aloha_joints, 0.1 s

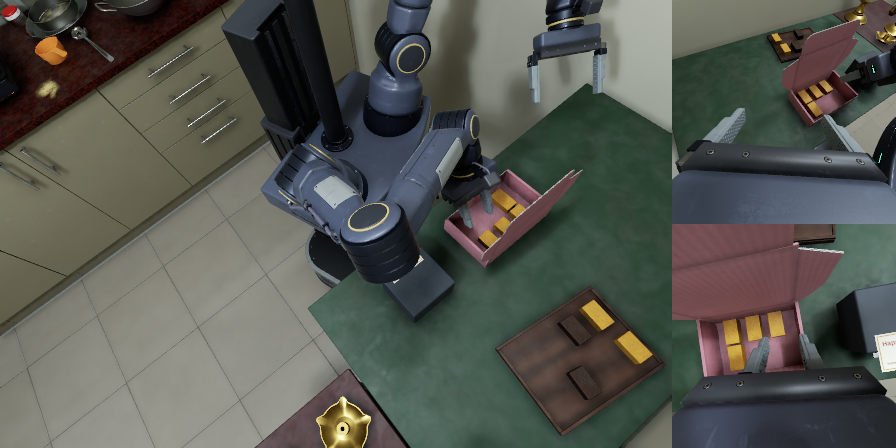R joints 9 51 63 123 93 -85 124, 394 -60 113, 42 -19 -89, -41 -91 -1, 42. L joints 49 4 30 116 39 47 77, 436 225 223, 46 -62 -64, -81 -59 0, 110. Torso joints 530. Base. Camera 464 -471 931, -37 26 -89, 82 54 -18
[0.861, 0.068, 0.519, 2.028, 0.685, 0.825, 1.346, 1.00, 0.155, 0.896, 1.105, 2.150, 1.625, -1.481, 2.172, 0.39, 0.530, 0.000, 0.000, 0.000]

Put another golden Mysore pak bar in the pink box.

[0.860, 0.064, 0.519, 2.026, 0.684, 0.828, 1.350, 1.00, 0.412, 0.750, 1.224, 2.220, 1.722, -1.416, 2.040, 0.39, 0.529, 0.000, 0.000, 0.000]
